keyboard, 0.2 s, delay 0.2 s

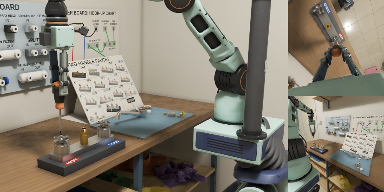R -252 211 1078, 0 100 0, 67 0 -74, 31. Base. Camera 467, 0 21 98, 100 -1 0

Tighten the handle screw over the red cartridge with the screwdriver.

> r1 w1 q22 x31
